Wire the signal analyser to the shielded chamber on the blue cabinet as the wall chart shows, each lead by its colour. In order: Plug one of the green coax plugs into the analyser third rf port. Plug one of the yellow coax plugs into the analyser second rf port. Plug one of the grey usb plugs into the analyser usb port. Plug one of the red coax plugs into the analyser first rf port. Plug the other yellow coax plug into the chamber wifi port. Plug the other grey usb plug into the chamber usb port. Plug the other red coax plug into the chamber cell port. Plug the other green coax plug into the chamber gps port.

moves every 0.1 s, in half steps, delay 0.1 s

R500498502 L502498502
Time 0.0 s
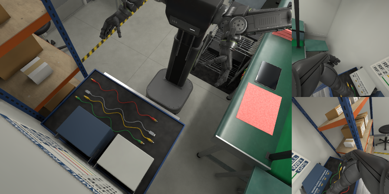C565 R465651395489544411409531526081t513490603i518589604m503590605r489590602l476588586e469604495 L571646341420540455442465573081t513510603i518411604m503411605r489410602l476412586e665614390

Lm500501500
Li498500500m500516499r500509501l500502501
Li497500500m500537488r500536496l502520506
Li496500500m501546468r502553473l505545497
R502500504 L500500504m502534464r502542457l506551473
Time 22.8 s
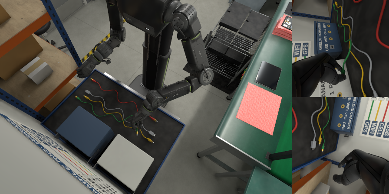C565 R415707380419557514483500401013t513522605i513557606m505537563r492534556l482533550e462713463 L495726306501573432600498499001t512469605i513450606m505462553r492464548l482465543e584690368

L492490520506546502500
L492490518504546502500
L494490516504544502500
L490494506502544502500
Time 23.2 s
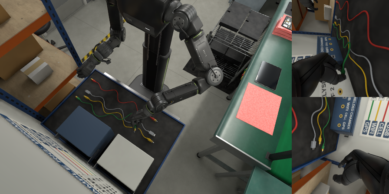C565 R415707380419557514483500401013t513522605i513557606m505537563r492534556l482533550e462713463 L493725309482575436596499472001t512469605i513450606m505462553r492464548l482465543e589679361

L486498490496542504500
L482502476492538506500
L480504468488534508500
L480504470490526508500t503482493i503520492r499499499l500499499
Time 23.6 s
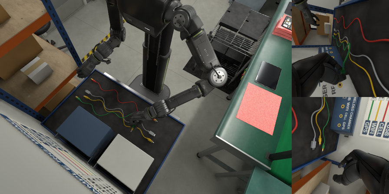C565 R415707380419557514483500401013t513522605i513557606m505537563r492534556l482533550e462713463 L490725308465573441586500449001t512469605i513450606m505462553r492464548l482465543e586676356

L484502476490520506500t503488496i502514495
L488502486494512504500t503490497i501512496
L494500496496506502500
L498498500
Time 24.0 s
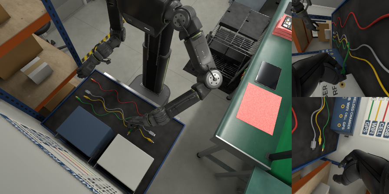C565 R415707380419557514483500401013t513522605i513557606m505537563r492534556l482533550e462713463 L487726303456569442580501440001t514470605i514449606m505462552r491464547l482465542e582678355

hold
hold
hold
Lt500488496
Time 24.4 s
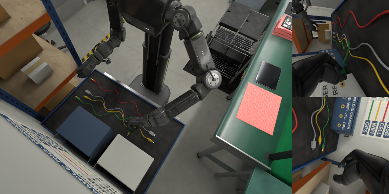C565 R415707380419557514483500401013t513522605i513557606m505537563r492534556l482533550e462713463 L487726303455568442580500439002t514470605i513449606m505462552r491464547l482465542e582678355

L498498500500502500500t501485495i502515495
L496498496
L494496492498502500500
L494496490
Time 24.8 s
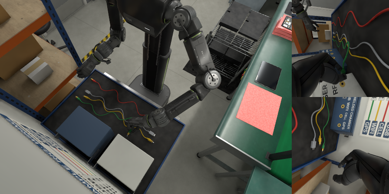C565 R415707380419557514483500401013t513522605i513557606m505537563r492534556l482533550e462713463 L487725302455568442579500439001t514469605i513449607m505462552r491464547l482465542e581679355

L494498490
L494498492
L492498494
L492498492
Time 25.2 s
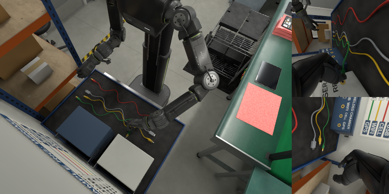C565 R415707380419557514483500401013t513522605i513557606m505537563r492534556l482533550e462713463 L486725300455568442579500438001t514469605i513449607m505462552r491464547l482465542e579680354

L492498494
L494498494
L496498496
L496498498
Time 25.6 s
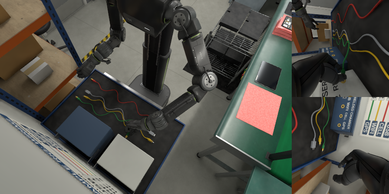C565 R415707380419557514483500401013t513522605i513557606m505537563r492534556l482533550e462713463 L484725298455568442579500438001t514469605i513449607m505462552r491464547l482465542e577680354

L496498498
L496498498
L494498496
L494498496
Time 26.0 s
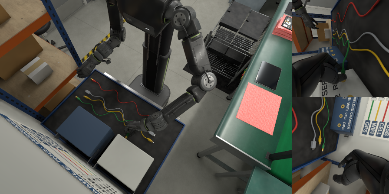C565 R415707380419557514483500401013t513522605i513557606m505537563r492534556l482533550e462713463 L484725298455568442579500438001t514469605i513449607m505462552r491464547l482465542e576680354

L494498496t500484494i503518493
L500498502t500481492i504521491
Lt499481492
hold
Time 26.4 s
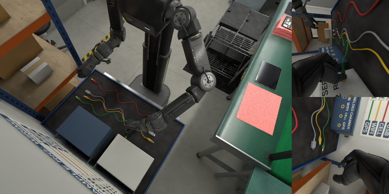C565 R415707380419557514483500401013t513522605i513557606m505537563r492534556l482533550e462713463 L484725297455568442579500438001t514469605i513450606m505462552r491464547l482465542e576680353

hold
hold
hold
L498498500t499486495i503516495
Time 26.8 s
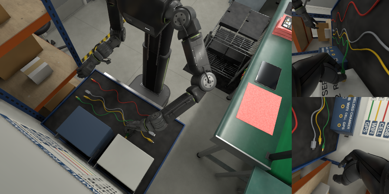C565 R415707380419557514483500401013t513522605i513557606m505537563r492534556l482533550e462713463 L484725297455568442579500438001t514469605i513450606m505462552r491464547l482465542e576680353

L496498498
L494498494t499485494i503517494
L494500492t499482493i503520492
L494500494t500480492i504523490
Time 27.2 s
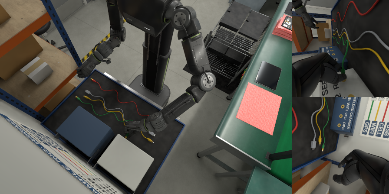C565 R415707380419557514483500401013t513522605i513557606m505537563r492534556l482533550e462713463 L484725297455568442579500438001t514469605i513449607m505462552r491464547l482465542e575681353

Lt500478490i504525488
Lt500475489i505527487
Lt501473487i506529485
hold
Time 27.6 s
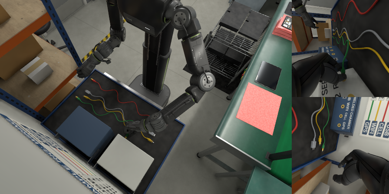C565 R415707380419557514483500401013t513522605i513557606m505537563r492534556l482533550e462713463 L483725297455568442579500438000t514469605i514450606m505462552r491464547l482465542e575681353

hold
hold
L496500496500504500500
L496500494500510500500
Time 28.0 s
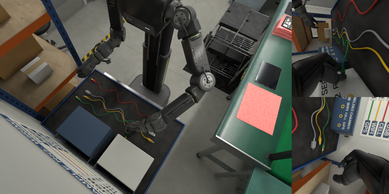C565 R415707380419557514483500401013t513522605i513557606m505537563r492534556l482533550e462713463 L483725297455568443578500438000t514468605i513450606m505462552r491464547l482465542e575681353

L496500492500514498500
L496498490500516500500
L494498490500512500500
L492498488500508500500
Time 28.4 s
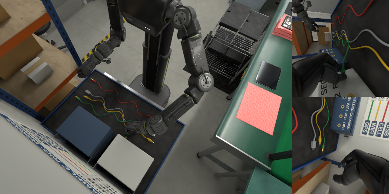C565 R415707380419557514483500401013t513522605i513557606m505537563r492534556l482533550e462713463 L484726296450569447573500431000t515468604i513450606m505462552r491464547l482465542e572681352

L490500488
L490500486498502500500t499473487i506530485
L488500486
L488500486
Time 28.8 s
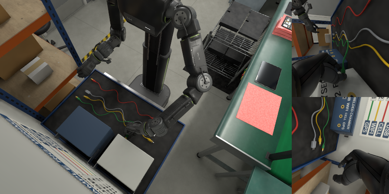C565 R415707381419557514483500401013t513522605i513557606m505537563r492534556l482533550e462713463 L483725295449569448571500430000t516468604i513449606m505462552r491464547l482465542e570681352

Lt498474487i506531484
hold
hold
hold
L496500498t497477489i505528486
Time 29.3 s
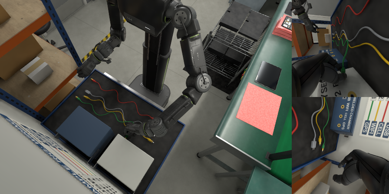C565 R415707381419557514483500401013t513522605i513557606m505537563r492534556l482533550e462713463 L483725295449569448571500430000t516468604i513449606m505462552r491464547l482465542e570681351

L500500504t498489496i502514495
L502500506t500501500i500499500
hold
L504490510502496498500t500501500i500499500
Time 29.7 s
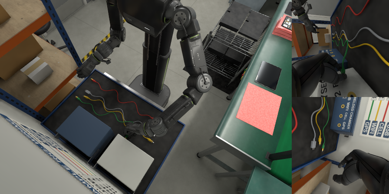C565 R415707380419557514483500401013t513522605i513557606m505537563r492534556l482533550e462713463 L483726295449568448571500430003t516470605i513447607m505462552r491464547l482465542e572681352

L508480518506490496500t500502500i500499500
L514464530510482492500t500503500i500497500
L522456538512474490500t499508500i500494499m500501504r500501503l500501503
L526460536510466492500t498507500i499496499m500501503l500501502
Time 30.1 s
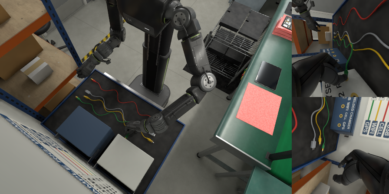C565 R415707380419557514483500401013t513522605i513557606m505537563r492534556l482533550e462713463 L486721299458573446578499437008t515474605i513444606m505462553r491464548l481465543e578677352

L528470528506462494500t498505500m500501506r500502505l500501503
L526484514502460496500i499501500m500501506r500500503l501502503
L526494504500458500500t499501500i500501500m500502504r500499503l501502503
L526500500498458500500m500500502r500500502l501501503
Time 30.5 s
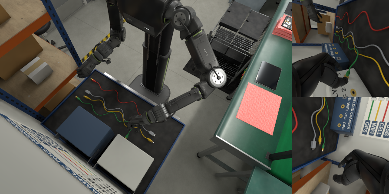C565 R415707380419557514483500401013t513522605i513557606m505537563r492534556l482533550e462713463 L491718301474575440591498458012t513478605i512442606m505464560r491465552l482467547e586672353

L524502500496456500500m500499501r500500502
L524502498494456500500m500499501
L526502496494456500500m500499501r500500501l500500501
L526502496494456500500m500500501r500501501
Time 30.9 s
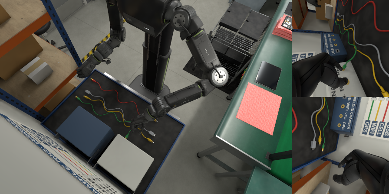C565 R415707380419557514483500401013t513522605i513557606m505537563r492534556l482533550e462713463 L496718300491574433599497483013t513479605i513442606m506464561r491465554l482467549e589675357

L526502494494456500500
L526504494494456500500
L526504494494456500500
L526504496494454498500
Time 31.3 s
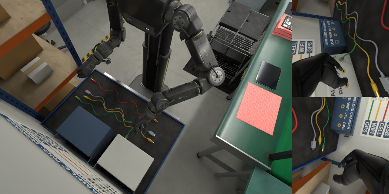C565 R415707380419557514483500401013t513522605i513557606m505537563r492534556l482533550e462713463 L502719299508572431600498510013t513479605i513442606m506464562r491466555l482468550e588682363

L526504496494454498500
L528504496494454498500
L528504494494456500500
L526504494494456500500
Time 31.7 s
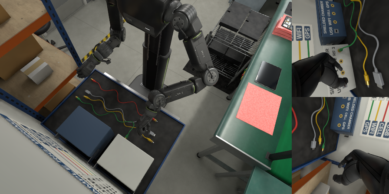C565 R415707380419557514483500401013t513522605i513557606m505537563r492534556l482533550e462713463 L507720297527570433593499536013t513479605i513442606m506464562r491466555l482468550e584690367

L526504494494456498500e464532514
L524506494496456498500
L520510494496456498500
L512518494496456498500
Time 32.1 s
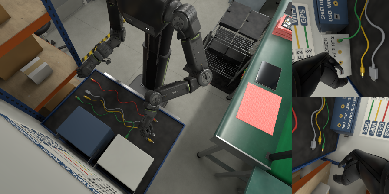C565 R415707380419557514483500401013t513522605i513557606m505537563r492534556l482533550e462713463 L512721295544568441580500560013t513479605i513442606m506464562r491466555l482468550e577695370

L504526496498458498500
L498530498500462498500
L494528498500468498500e436528511
L494522500500476498500e444526515
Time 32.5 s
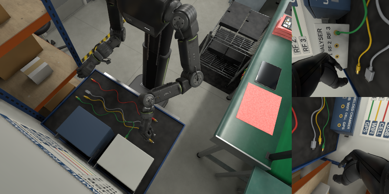C565 R415707380419557514483500401013t513522605i513557606m505537563r492534556l482533550e462713463 L513726294557567453564500577013t513479605i513442606m506464562r491466555l482468550e567701372

L496516500498482500500e454522516
L498508502e468516514
L500504502500494500500e478512512
Le486506508
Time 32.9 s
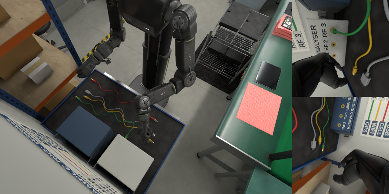C565 R415707380419557514483500401013t513522605i513557606m505537563r492534556l482533550e462713463 L513728294561567457557501582013t513479605i513442606m506464562r491466555l482468550e561704375

hold
hold
hold
L498518502498496498500e482510510
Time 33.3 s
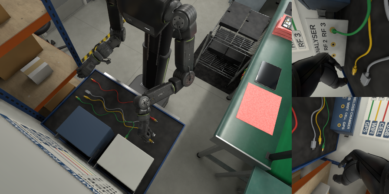C565 R415707380419557514483500401013t513522605i513557606m505537563r492534556l482533550e462713463 L513728294561567458557500582013t513479605i513442606m506464562r491466555l482468550e560704375

L498536500498492498500e466516522
L498544500e460520530
L498542502500496498500e462518530
L500532504500498500500e474512522
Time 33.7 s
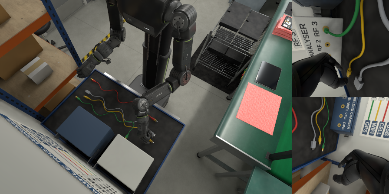C565 R415707380419557514483500401013t513522605i513557606m505537563r492534556l482533550e462713463 L513735294563566460554500584013t513479605i513442606m506464562r491466555l482468550e554707380

L500522504
L502512502
hold
L500502502
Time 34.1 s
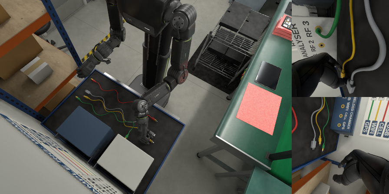C565 R415707380419557514483500401013t513522605i513557606m505537563r492534556l482533550e462713463 L513738294563566460553500585013t512479605i512442606m506464562r491466555l482468550e553708382

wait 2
Lt501495500i501507500
hold
Lt501495500i501508500
Lt500495500i501510499
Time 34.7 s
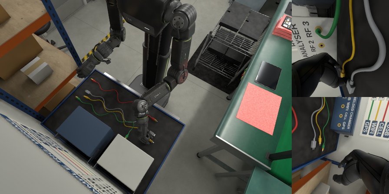C565 R415707380419557514483500401013t513522605i513557606m505537563r492534556l482533550e462713463 L512738294563566460553501585008t512475605i512445606m506464562r491466555l482468550e553708382

Lt500495500i501511499
Lt501495500i502511499
Lt500498499i501508498
Lt501491497i502514495m500500499r500500499
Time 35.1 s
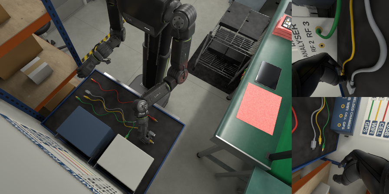C565 R415707380419557514483500401013t513522605i513557606m505537563r492534556l482533550e462713463 L512738294563566460553501585002t512472605i513450607m506464562r491466555l482468550e553708382

Lt503482493i504518492m500500497r500500497l501500498
Lt504477491i504520491
L500500506502504500500t503479492i502522489m500500497l501500498
L500496506504510498500t504480493i499524489m500500497r500500498l501500498
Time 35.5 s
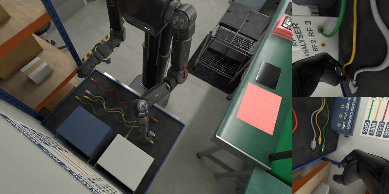C565 R415707381419557514483500401013t513522605i513557606m505537563r492534556l482533550e462713463 L513737294563566459553501585000t510470604i517452607m506464559r491466553l482468548e553708382

L502474502502518500500r500500498
L504458504502528500500t504485495i503519493m500500497r500500498l500500498
L502456510502536500500t502489497i502513495r500500498l500500498
L498464514502542500500t502487496i502515495m500500497r500500498
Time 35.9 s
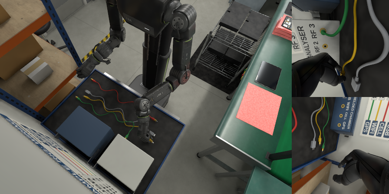C565 R415707380419557514483500401013t513522605i513557606m505537563r492534556l482533550e462713463 L513733294558566453564500577001t510472605i514452607m506464556r492466550l483467546e560707381

L494476514504544502500t502484495i502517493m500499498r500499498l500499499
L492486514506546502500t502482494i503519492r500499498l500499499
L490490514506546502500t503480493i504521491m500499499
L490490516506546502500t503478492i504522490r500499499l500499499
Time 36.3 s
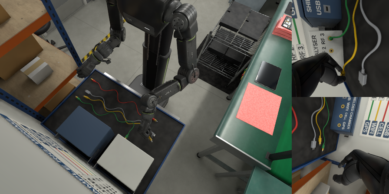C565 R415707380419557514483500401013t513522605i513557606m505537563r492534556l482533550e462713463 L511729296543568441582498557002t509472605i515453606m506463553r492465548l482467544e571703380

L492490516506546502500i502522490
L492488516506546502500r500499499
L492490514508546502500t506479492l500499499
L492490514508544502500
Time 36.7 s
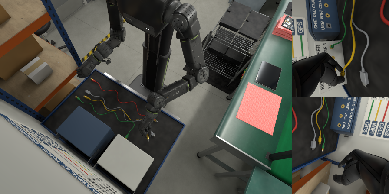C565 R415707380419557514483500401013t513522605i513557606m505537563r492534556l482533550e462713463 L509728298525570433595497532000t506471604i515454606m506462553r492464547l482466543e582696375

L492490514508544502500
L492490514508546502500
L492488514508546502500
L492488512508546502500
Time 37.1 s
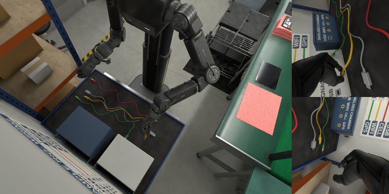C565 R415707380419557514483500401013t513522605i513557606m505537563r492534556l482533550e462713463 L507726300506573432600497505000t505470604i515454606m506462553r492464547l482465542e591685368

L492490512508546502500
L494490512508546502500t509480493
L494490510508544502500
L494490506506544502500
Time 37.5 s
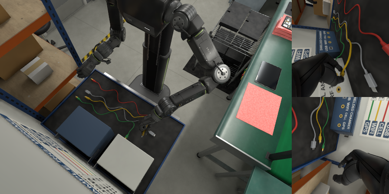C565 R415707380419557514483500401013t513522605i513557606m505537563r492534556l482533550e462713463 L504725302487576437597497477000t505470604i515454606m506462553r492464547l482465542e594672360

L488492496502544506500
L482498482492542508500
L476502474486538512500
L478506470484532512500t510483494i502519492
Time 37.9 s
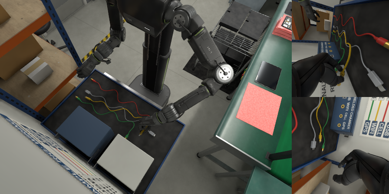C565 R415707380419557514483500401013t513522605i513557606m505537563r492534556l482533550e462713463 L502724301469575442588500453000t505470604i515454606m506462553r492464547l482465542e591672357

L482506476484524510500t509488497i500513495
L486504482486518508500t508490498i501512496
L492502488
L496500494496506502500t503488496
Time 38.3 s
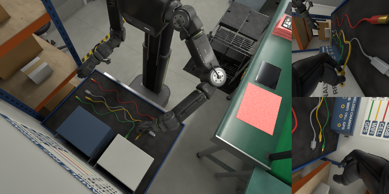C565 R415707380419557514483500401013t513522605i513557606m505537563r492534556l482533550e462713463 L498725296456568441580501440002t510472605i513452607m506462553r492464547l482465542e586678357

L498498498498502500500t501488496
hold
hold
L498498504t501487496i502515495
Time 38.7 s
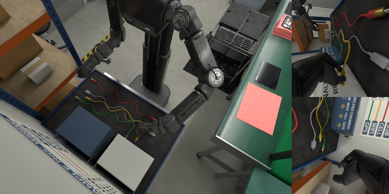C565 R415707380419557514483500401013t513522605i513557606m505537563r492534556l482533550e462713463 L498726295455567441579500439002t510472605i514452607m506462553r492464547l482465542e585678357

L494498502498500500500t501485495i502516494
L490500498i503517493
L490500494
L490498494i500515494
